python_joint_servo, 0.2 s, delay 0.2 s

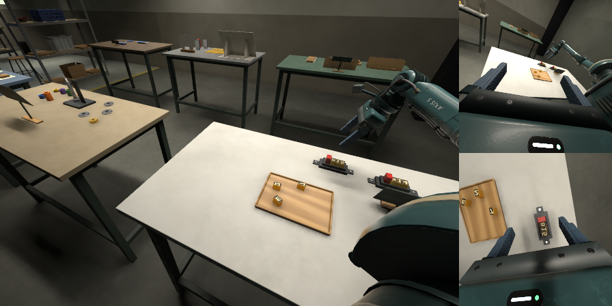R joints 37 80 -23 60 -81 87 -63, 433 -623 149, 34 27 -90, 62 -79 0, 90. L joints -2 59 19 130 -51 52 -32, 368 190 319, 34 -94 -7, -91 -35 21, 110. Torso joints 413. Base. Head -25 38. Camera 107 -37 504, 71 -34 -61, -43 -90 0
right.servo_j([0.648, 1.393, -0.407, 1.052, -1.419, 1.512, -1.094])
right.gripper.move(0.090)
left.servo_j([-0.038, 1.028, 0.329, 2.275, -0.897, 0.906, -0.563])
left.gripper.move(0.110)
torso.move(0.413)
base.move(0.000, 0.000, 0.000)
head.move(-0.443, 0.662)

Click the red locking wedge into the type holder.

right.servo_j([0.641, 1.404, -0.404, 1.058, -1.407, 1.514, -1.094])
